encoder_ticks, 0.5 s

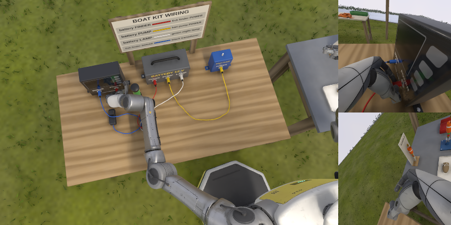R joints 20 31 12 135 22 -106 124, 596 -415 305, 80 45 -40, 22 -84 -50, 16, tips 16 28 122, 17 74 124, 7 47 80, -11 43 72. L joints 37 36 -23 61 9 -63 121, 810 515 40, 60 -18 -78, -7 -98 18, 2, tips 17 -36 121, 20 -59 122, 7 -48 68, -11 -47 60. Torso joints 797. Base. Camera 304 405 1257, 25 -9 -97, -33 -94 0
2275,2403,2188,3583,2296,846,3457,16,16,28,122,17,74,124,7,47,80,-11,43,72,2469,2462,1785,2745,2155,1329,3422,2,17,-36,121,20,-59,122,7,-48,68,-11,-47,60,797,0,0,2048

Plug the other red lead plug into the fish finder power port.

2277,2403,2186,3580,2295,848,3457,16,16,28,122,18,74,123,6,47,80,-11,43,71,2492,2452,1778,2705,2157,1346,3418,1,20,-65,108,25,-35,106,7,-48,68,-11,-47,60,797,0,0,2048
